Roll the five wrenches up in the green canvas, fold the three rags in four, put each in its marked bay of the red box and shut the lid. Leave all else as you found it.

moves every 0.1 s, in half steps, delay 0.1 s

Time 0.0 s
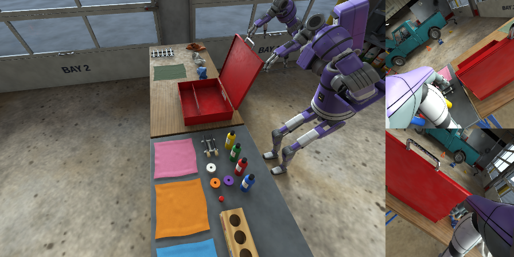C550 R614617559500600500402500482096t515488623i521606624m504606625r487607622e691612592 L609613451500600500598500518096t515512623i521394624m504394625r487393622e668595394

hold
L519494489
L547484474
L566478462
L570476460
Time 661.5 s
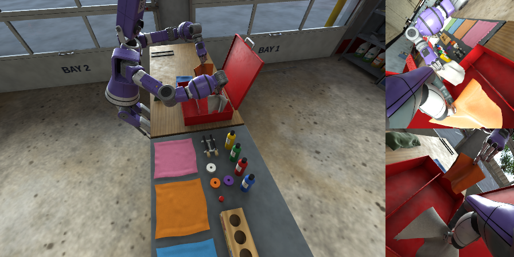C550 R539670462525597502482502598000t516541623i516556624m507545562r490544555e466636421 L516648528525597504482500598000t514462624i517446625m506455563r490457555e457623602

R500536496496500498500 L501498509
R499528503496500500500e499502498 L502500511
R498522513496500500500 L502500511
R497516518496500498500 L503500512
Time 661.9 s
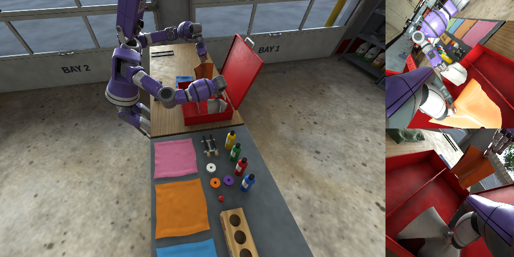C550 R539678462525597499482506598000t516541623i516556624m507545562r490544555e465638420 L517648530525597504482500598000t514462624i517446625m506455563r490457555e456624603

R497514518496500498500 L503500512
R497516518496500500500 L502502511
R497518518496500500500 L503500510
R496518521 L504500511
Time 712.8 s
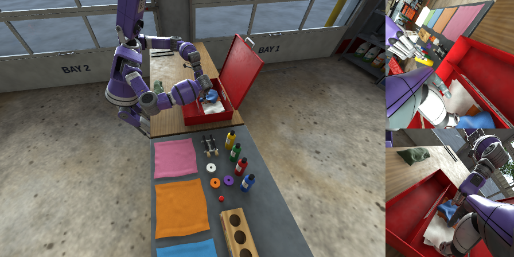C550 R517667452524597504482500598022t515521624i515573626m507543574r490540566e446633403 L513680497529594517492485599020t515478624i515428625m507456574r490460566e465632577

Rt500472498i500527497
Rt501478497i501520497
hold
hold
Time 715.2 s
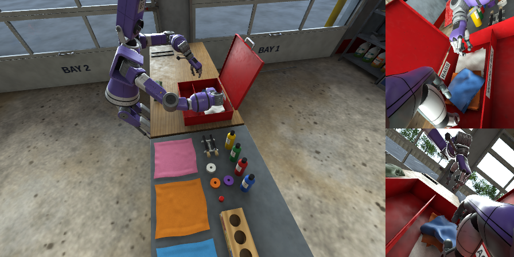C550 R526694488494590544484456588024t516520606i516574607m507543574r490540566e466654430 L505676537506599510417499555020t515478624i515428625m507456574r490460566e449634612

R506522525 L502506527496480500500
R502506508503500501500 L501502509498492501500
R502500499 L500500500
hold
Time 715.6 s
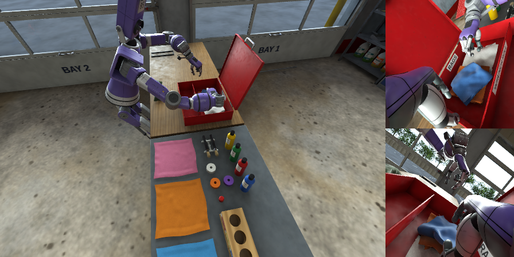C550 R527697493491588548484452586025t516519606i516575607m507543574r490540567e468657436 L505678541504600508410500544020t515478624i515428625m507456574r490460566e447636615

hold
R501510506
R502522511
R502530515498500501500e505504516 L500500500
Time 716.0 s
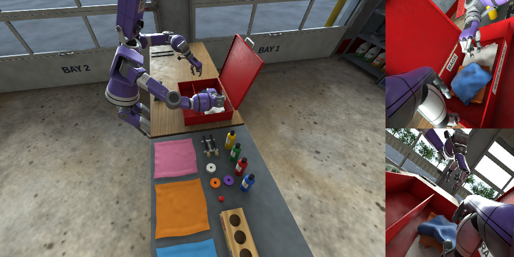C550 R527699494491588548484452586025t516519606i516575607m507543574r490540567e469657437 L505677541504600509410500544020t515478624i515428625m507456574r490460566e447636615

R502532515e505504516
R502530515e504506519 Le501492502
R502528515e503508521
R500524516e501506518
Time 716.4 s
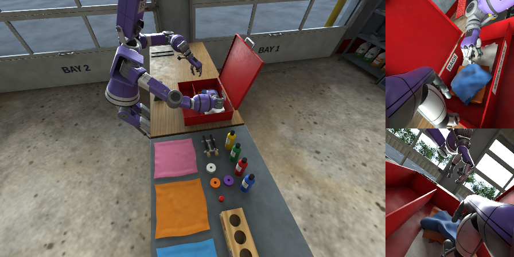C550 R528706497491588547485452586025t516519606i516575607m507543574r490540567e470658441 L506677541505600509410500544020t515478624i515428625m507456574r490460566e447635615

R499518514e500506512
R499514514e500506512
R499512514e497504511
R499508514
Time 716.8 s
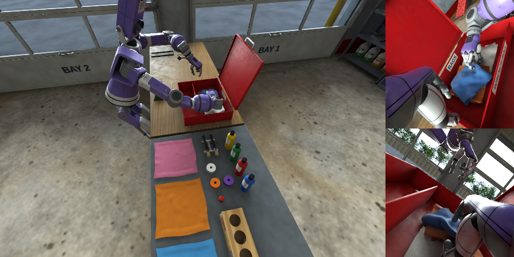C550 R527710500491588547485452586025t516519606i516575607m507543574r490540567e471660445 L505677541504600509410500544020t515478624i515428625m507456574r490460566e447635615

R498504515
R496502516
R496500516
R496500516
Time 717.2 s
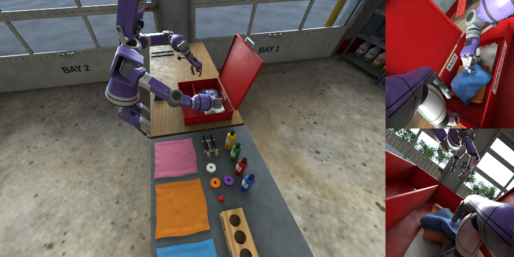C550 R527711504491588547484452587025t516519606i516575607m507543574r490540567e470661446 L506678541504600509410500544020t515478624i515428625m507456574r490460566e447635615

R498500515
R498500515
R496500516
R497498514
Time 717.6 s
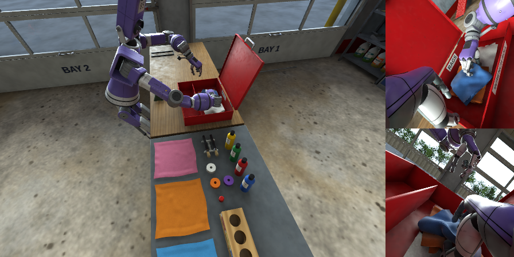C550 R526711507491588547484452587025t516519606i516575607m507543574r490540567e470661447 L506677541504600509410500544020t515478624i515428625m507456574r490460566e447635615

R497498514
R494496513
R493496511
R495496510
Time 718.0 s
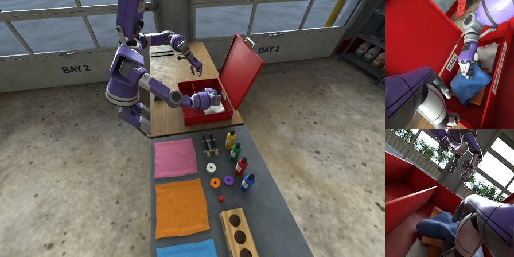C550 R525710510491588547484452586025t516519606i516575607m507543574r490540567e469662446 L506677541504600509410500544020t515478624i515428625m507456574r490460566e447635615

R496498512
R495494510
R494490509
R494486506
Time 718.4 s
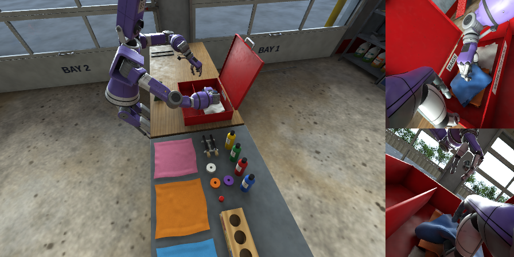C550 R524709512491588547484452587025t516519606i516575607m507543574r490540567e469663445 L506678541504600509410500544020t515478624i515428625m507456574r490460566e447635615

R494486506
hold
R498496501
hold
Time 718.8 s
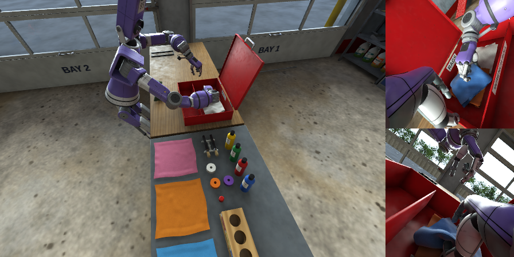C550 R523707513491588547484452587025t516519606i516575607m507543574r490540567e468663444 L505677541504600509410500544020t515478624i515428625m507456574r490460566e447635615

hold
R499496503
R496490505
R496488505
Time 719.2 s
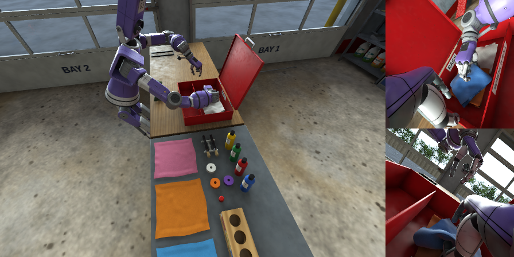C550 R522706514491588547485452586025t516519606i516575607m507543574r490540567e468663443 L506678541504600509410500544020t515478624i515428625m507456574r490460566e447635615

R496488505
R496488505
R496488505
R496490505
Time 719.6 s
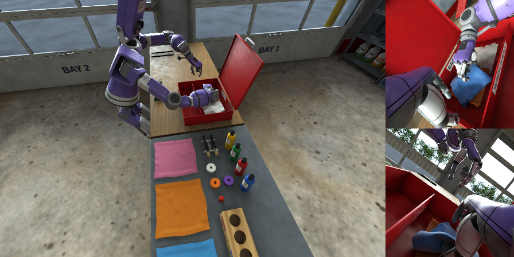C550 R521703515491588547484452587025t516519606i516575607m507543574r490540567e468662442 L506677541504600509410500544020t515478624i515428625m507456574r490460566e447635615

R496488505
R496488505
R496490505
R497494502
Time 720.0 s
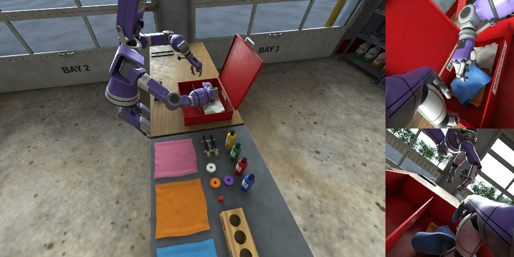C550 R521701516491588547484452587025t516519606i516575607m507543574r490540567e467662441 L505677541504600509410500544020t515478624i515428625m507456574r490460566e447635615

hold
hold
hold
R504506495
R505512490
